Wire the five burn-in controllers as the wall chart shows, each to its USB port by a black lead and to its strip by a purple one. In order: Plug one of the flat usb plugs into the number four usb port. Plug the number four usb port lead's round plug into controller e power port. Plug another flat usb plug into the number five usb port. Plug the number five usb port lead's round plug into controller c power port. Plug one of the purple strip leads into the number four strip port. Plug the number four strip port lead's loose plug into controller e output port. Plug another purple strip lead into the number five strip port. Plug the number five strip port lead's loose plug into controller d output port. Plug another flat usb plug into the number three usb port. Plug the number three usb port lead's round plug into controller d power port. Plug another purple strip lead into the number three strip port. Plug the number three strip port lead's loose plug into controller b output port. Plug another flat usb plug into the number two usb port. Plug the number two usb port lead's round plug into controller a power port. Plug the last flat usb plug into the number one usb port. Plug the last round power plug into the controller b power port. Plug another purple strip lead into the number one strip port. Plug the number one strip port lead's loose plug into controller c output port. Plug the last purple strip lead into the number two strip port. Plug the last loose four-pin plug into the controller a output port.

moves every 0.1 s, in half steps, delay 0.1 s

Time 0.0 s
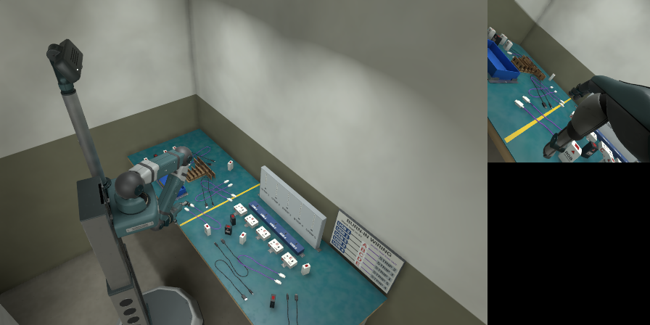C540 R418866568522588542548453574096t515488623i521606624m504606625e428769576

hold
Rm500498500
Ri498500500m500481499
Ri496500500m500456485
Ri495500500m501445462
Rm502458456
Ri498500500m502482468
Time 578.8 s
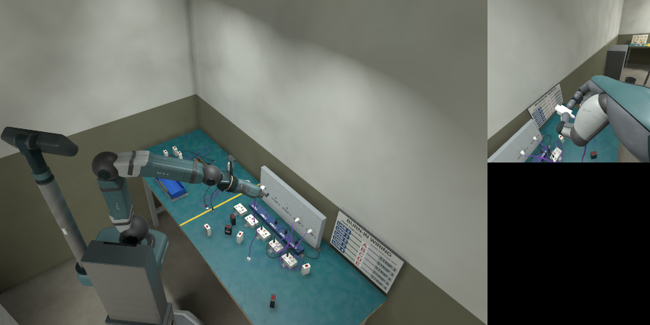C540 R520745500545568558579500439004t519533606i518559609m506545562e386695476

B549502541
B555502545
B561503548
R499500504 B565503551
B569504554
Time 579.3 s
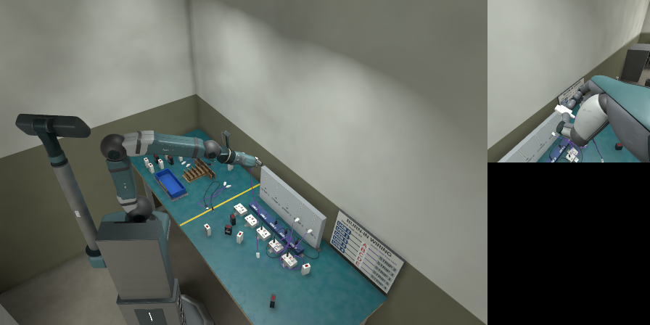C540 R514745543536568564587500450004t519533607i518559609m506545562e385695498

B571504555
B573504555
B574505555
B574505556
B572504552
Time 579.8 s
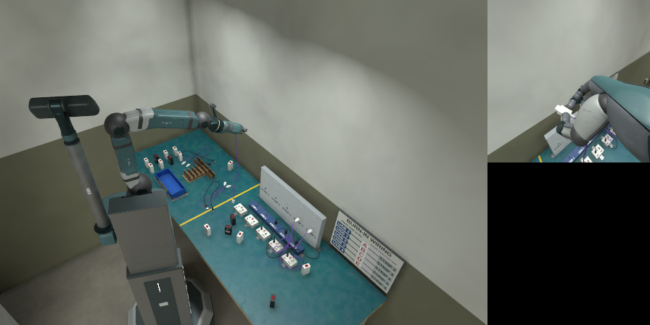C540 R491745610521568570596500471004t519533607i518559608m506545562e375695540

B570504549
B567504548
B563504545
B558503541
B552503536
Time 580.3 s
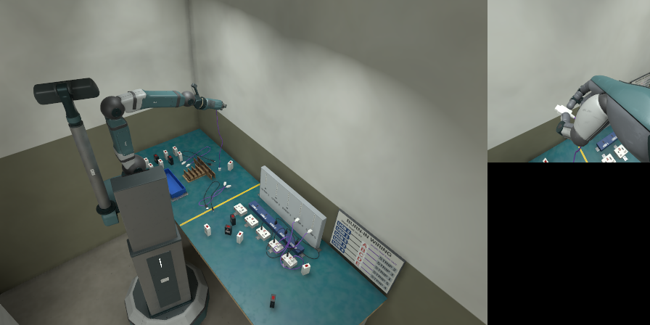C540 R463745660509568573599500488004t519533607i518559608m506545562e360695570

B546502532
Rt500513493 B539502526
B531502521
B523501515
R503498494 B515501508
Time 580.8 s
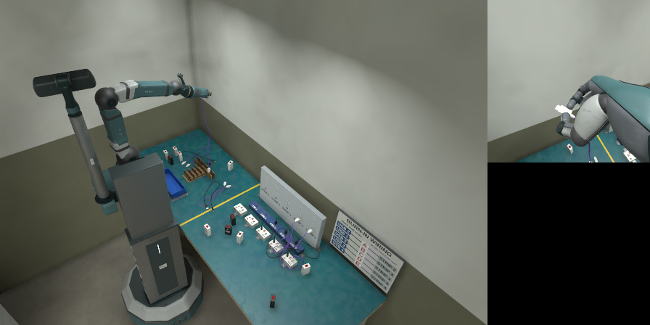C540 R443745685502568573600500497004t519533607i518559609m506545562e350695586

hold
B502501499
B501501492
B503501483
B505501473
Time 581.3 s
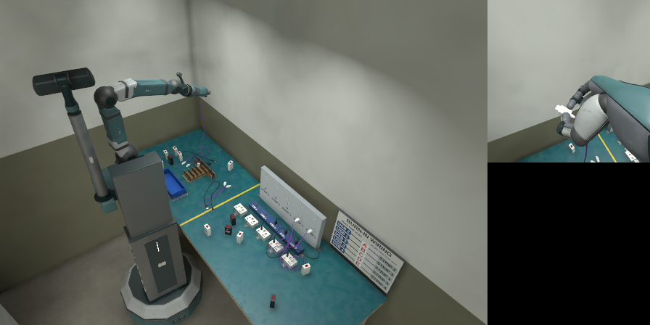C540 R444745685503568573600500496004t519533607i518559609m506545562e349695587

B507501464
B508501455
R502500498 B509501448
B510500441
R502500500500500500500 B511500433
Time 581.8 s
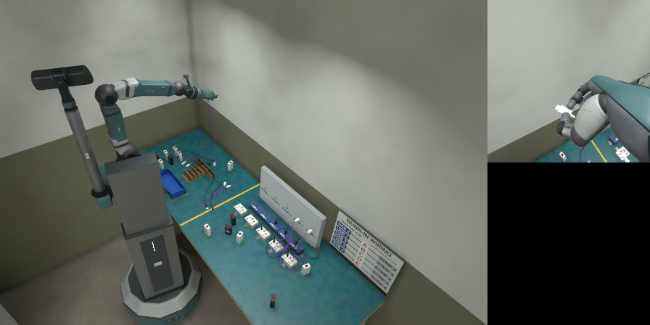C540 R459745673515568572598500479004t519533607i518559609m506545562e349695594

B513500427
B514500423
R500500500 B515500417
B515500413
R500500498 B515499410
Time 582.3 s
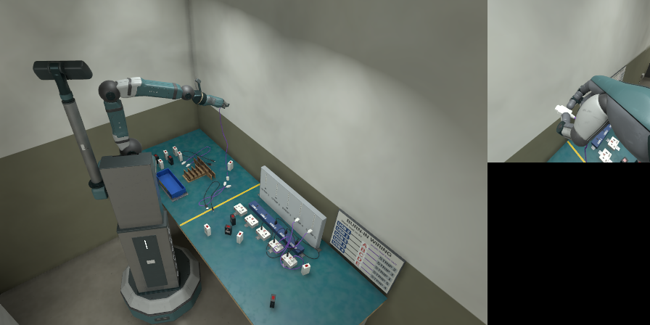C540 R478745651534568565589500454004t519533607i518559609m506545562e350695603

B516499408
R500500498 B516499408
B516499408
B516499409
B516499411
